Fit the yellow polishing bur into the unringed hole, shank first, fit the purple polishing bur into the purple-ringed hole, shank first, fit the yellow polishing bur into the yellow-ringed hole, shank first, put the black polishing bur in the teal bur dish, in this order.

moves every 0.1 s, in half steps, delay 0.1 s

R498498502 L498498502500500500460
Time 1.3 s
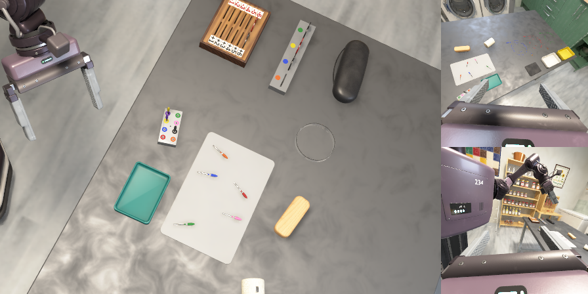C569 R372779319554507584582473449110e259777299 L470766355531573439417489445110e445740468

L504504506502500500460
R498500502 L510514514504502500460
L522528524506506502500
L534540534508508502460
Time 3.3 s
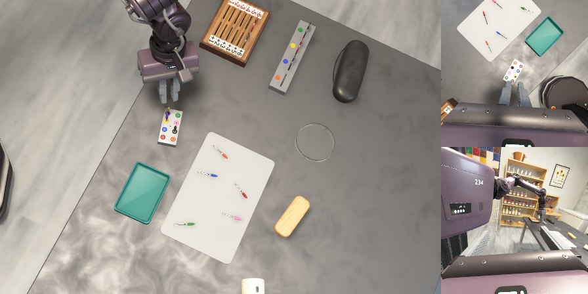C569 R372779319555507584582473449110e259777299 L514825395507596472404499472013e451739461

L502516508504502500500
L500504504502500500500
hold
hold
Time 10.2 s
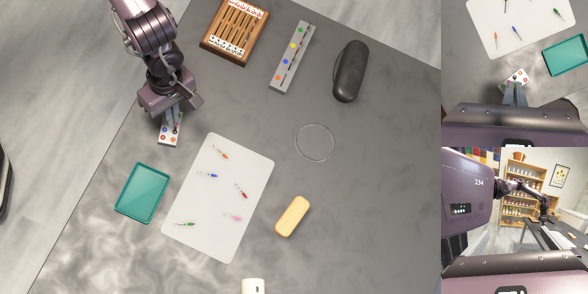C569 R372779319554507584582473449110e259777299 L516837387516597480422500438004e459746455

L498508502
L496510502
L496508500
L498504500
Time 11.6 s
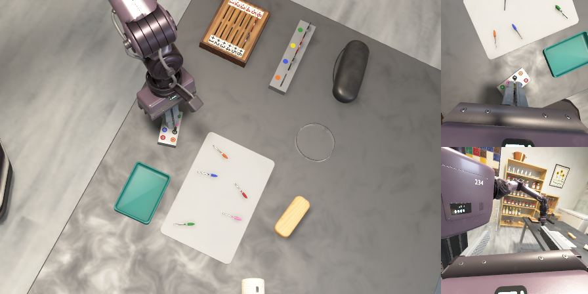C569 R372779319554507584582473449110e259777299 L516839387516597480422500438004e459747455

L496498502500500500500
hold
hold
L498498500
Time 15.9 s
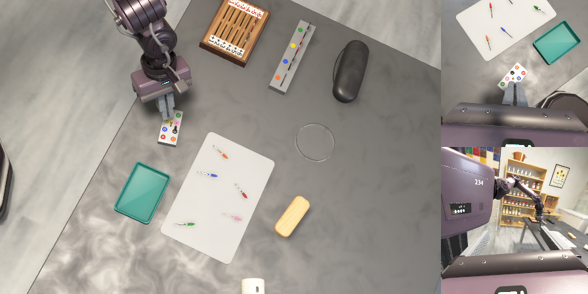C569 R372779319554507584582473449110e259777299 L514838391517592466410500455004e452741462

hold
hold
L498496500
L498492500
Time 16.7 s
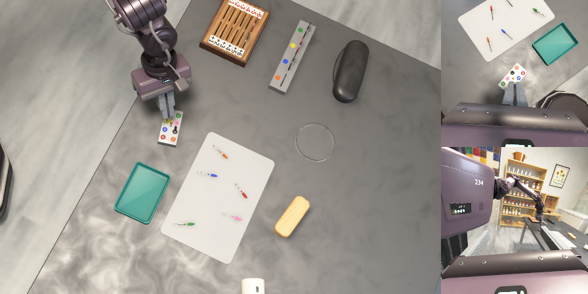C569 R372779319554507584582473449110e259777299 L514835391517592466410500456004e451740462

L500486518
L500496522498502500500
L500506522498502498500
L500510514
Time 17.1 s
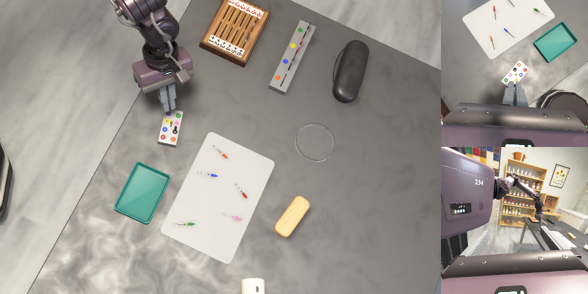C569 R372779319554507584582473449110e259777299 L514834394517592465410500456004e449738463

L498510504
L498508500
L498506500
hold
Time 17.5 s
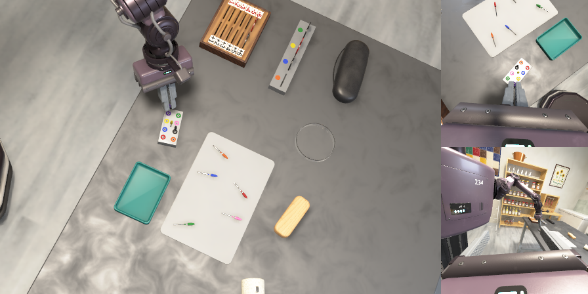C569 R372779319554507584582473449110e259777299 L515836395517592465410500456004e449739463

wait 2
L496498500
L496500500
L498502500
L498504500
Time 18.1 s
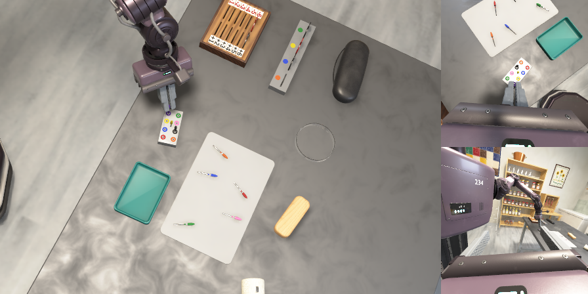C569 R372779319554507584582473449110e259777299 L515837395518592465410500456004e449739463

hold
hold
hold
L498502502
L498508502
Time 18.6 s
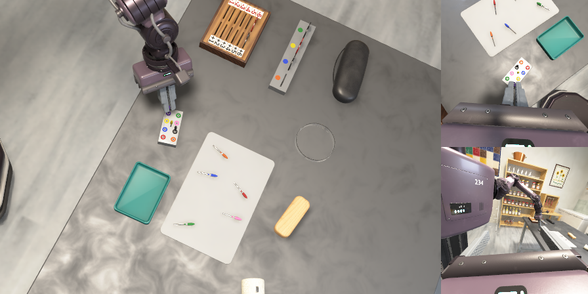C569 R372779319554507584582473449110e259777299 L515837395518592465410500456004e450739463

L498510500
L498508500
hold
L496502500
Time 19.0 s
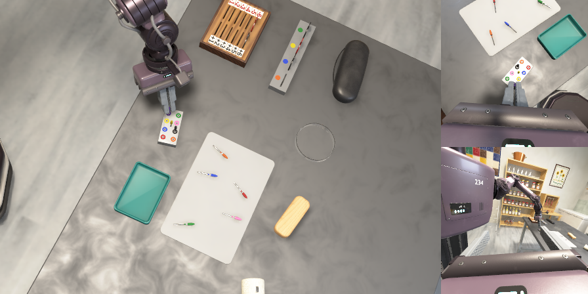C569 R372779319554507584582473449110e259777299 L515839395518592465410500456004e450740463

hold
hold
L496500502500500500510
hold
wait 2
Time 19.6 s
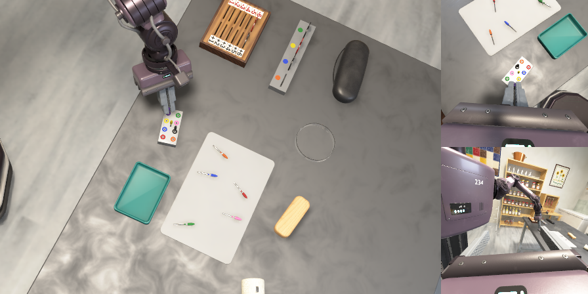C569 R372779319554507584582473449110e259777299 L515840395518592465410501456004e450740463

L498498500
hold
hold
hold
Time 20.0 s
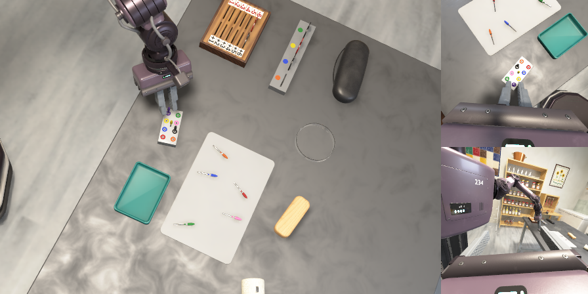C569 R372779319554507584582473449110e259777299 L515840395518592465410500456014e450740463

L498490502e500506502
L498480502
L498472500
L498468498
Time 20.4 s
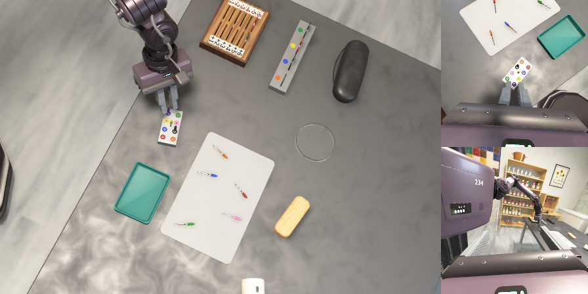C569 R372779319554507584582473449110e259777299 L515838395518592465410500456014e450740463

L500472492
L500480488
L504488478
L506496472
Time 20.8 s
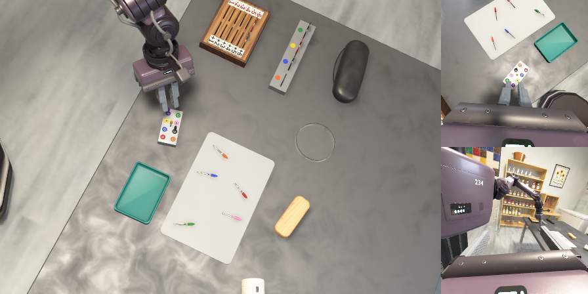C569 R372779319554507584582473449110e259777299 L515833394518592465410501456014e449739463

L506506474
L502514482
L500522492
L498528500
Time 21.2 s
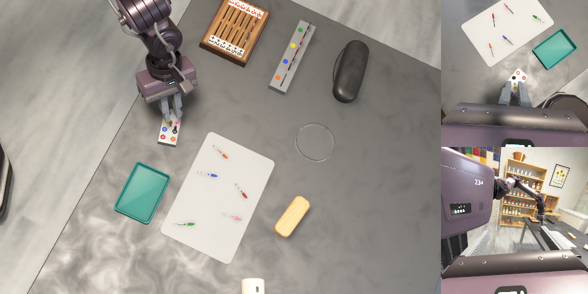C569 R372779319554507584582474449110e259777299 L516834388517592465410500456014e453741461

L498524502
L498516500
hold
hold
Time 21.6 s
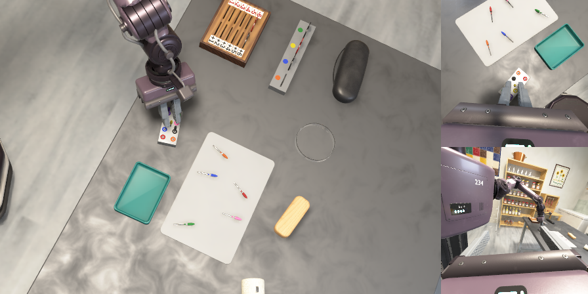C569 R372779319554507584582473449110e259777299 L516840388517592465410500456014e454743460

hold
hold
hold
L498498502500500500486
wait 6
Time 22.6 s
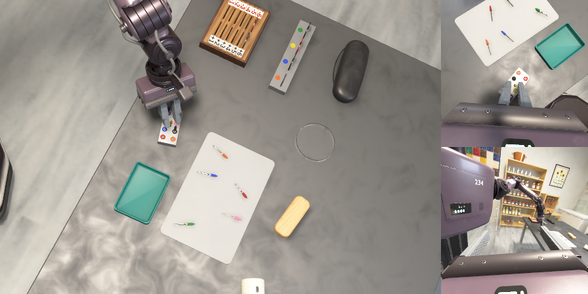C569 R372779319554507584582473449110e259777299 L517840388517592465410500456014e454743460

hold
hold
hold
hold
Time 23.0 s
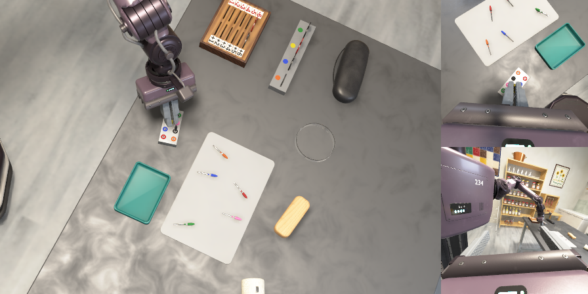C569 R372779319554507584582473449110e259777299 L517840388517592465410500456004e454743460

hold
hold
L498496500
L498488500
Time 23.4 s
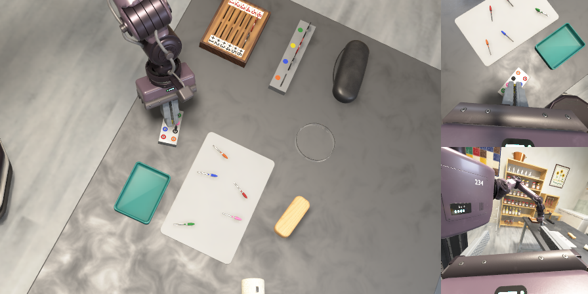C569 R372779319554507584582473449110e259777299 L517840388517592465410500456004e454743460

L496482500
L496486500
hold
hold
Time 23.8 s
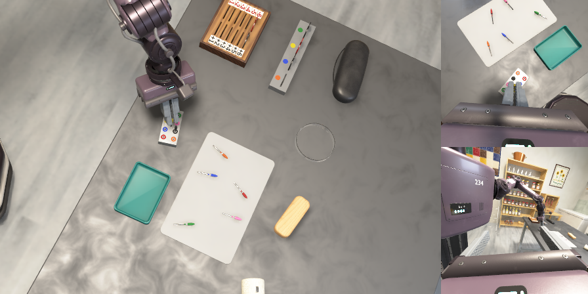C569 R372779319554507584582473449110e259777299 L516837388518592465410501456004e454742460

hold
hold
L498492502
L498488502
L498484500
